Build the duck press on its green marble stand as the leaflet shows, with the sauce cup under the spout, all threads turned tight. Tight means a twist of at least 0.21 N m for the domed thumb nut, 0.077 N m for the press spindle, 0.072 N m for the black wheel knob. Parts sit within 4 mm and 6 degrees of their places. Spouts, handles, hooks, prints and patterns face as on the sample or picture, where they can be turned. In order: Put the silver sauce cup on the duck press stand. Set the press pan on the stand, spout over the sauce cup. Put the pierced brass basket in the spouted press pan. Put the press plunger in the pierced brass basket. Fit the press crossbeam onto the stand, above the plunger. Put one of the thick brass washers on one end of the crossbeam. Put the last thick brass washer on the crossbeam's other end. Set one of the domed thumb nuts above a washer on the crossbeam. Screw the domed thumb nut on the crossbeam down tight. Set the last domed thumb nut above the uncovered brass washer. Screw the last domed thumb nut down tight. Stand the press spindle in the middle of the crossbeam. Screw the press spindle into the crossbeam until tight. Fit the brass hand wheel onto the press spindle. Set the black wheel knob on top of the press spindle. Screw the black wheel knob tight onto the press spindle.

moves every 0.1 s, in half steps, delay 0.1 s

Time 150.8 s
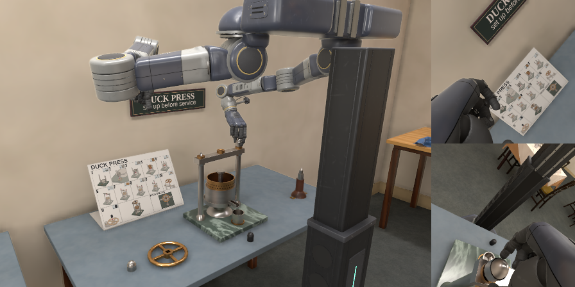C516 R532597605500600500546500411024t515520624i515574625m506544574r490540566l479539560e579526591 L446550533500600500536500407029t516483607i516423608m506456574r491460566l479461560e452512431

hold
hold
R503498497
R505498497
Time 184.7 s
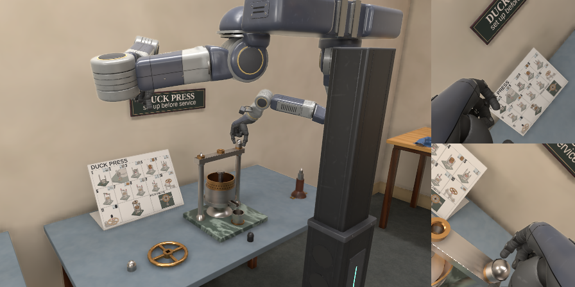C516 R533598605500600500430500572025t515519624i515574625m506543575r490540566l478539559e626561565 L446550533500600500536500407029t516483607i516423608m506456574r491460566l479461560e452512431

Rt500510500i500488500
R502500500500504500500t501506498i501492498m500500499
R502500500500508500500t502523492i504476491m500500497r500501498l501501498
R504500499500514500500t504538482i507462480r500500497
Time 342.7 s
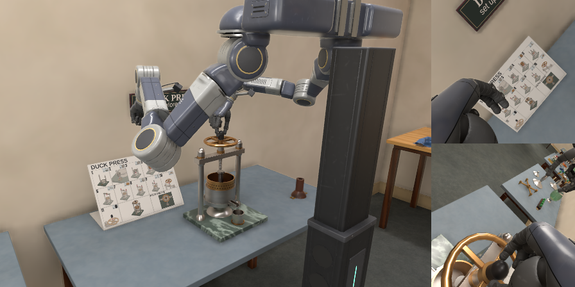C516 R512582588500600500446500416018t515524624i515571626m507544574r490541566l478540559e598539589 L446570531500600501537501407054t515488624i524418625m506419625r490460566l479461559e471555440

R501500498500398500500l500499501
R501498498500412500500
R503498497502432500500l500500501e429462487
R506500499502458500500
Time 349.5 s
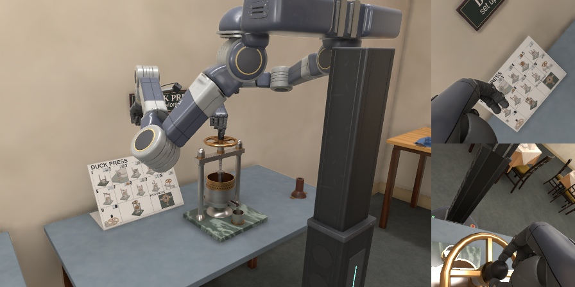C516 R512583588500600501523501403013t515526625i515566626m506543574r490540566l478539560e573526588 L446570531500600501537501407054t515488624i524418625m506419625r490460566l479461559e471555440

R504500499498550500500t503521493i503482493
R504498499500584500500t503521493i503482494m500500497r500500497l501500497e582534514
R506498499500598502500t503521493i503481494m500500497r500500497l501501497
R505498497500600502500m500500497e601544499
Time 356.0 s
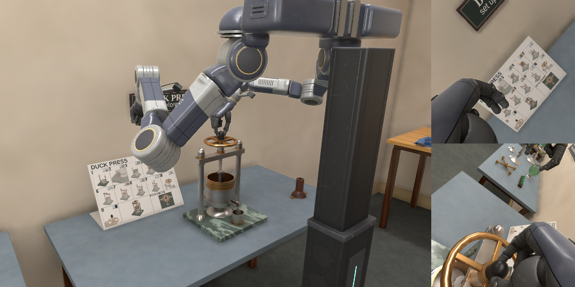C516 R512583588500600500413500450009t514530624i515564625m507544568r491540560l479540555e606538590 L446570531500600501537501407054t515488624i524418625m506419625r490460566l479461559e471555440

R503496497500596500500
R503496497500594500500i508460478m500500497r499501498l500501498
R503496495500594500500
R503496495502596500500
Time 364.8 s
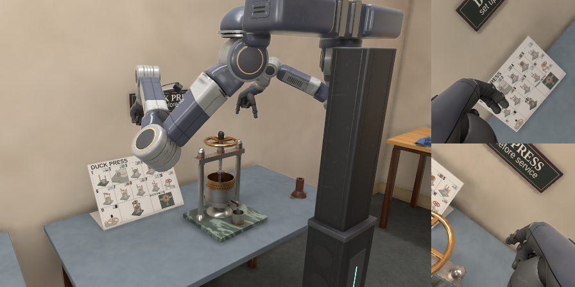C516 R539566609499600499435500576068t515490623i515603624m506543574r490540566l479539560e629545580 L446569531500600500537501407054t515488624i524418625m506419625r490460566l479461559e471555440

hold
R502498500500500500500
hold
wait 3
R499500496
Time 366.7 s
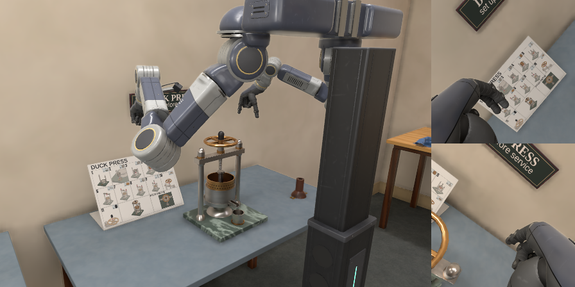C516 R541566611500600500438500578068t515490623i515603624m506543574r490540566l479539560e630545580 L446569531500600500537501407054t515488624i524418625m506419625r490460566l479461559e471555440

done
